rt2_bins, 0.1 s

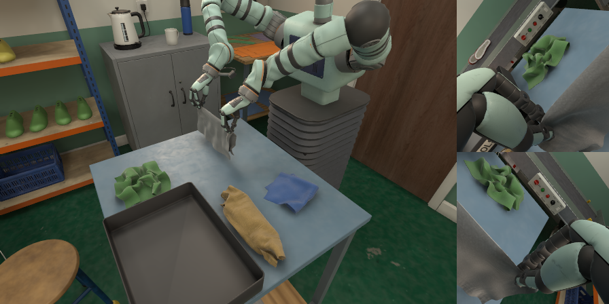R 548 -89 137, 9 0 -100, 99 5 9, 0, tips 12 32 105, 18 42 105, 2 43 105. L 546 112 136, 9 0 -100, -99 6 -9, 0, tips 13 -24 104, 18 -36 103, 4 -37 105. Base. Camera 912 711 576, -42 -68 -60, -85 53 -1

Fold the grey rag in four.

0 128 128 128 128 128 128 255 128 128 128 128 128 128 128 128 128 128 128 128 128 128 128 255 128 128 128 128 128 128 128 128 128 128 128 128
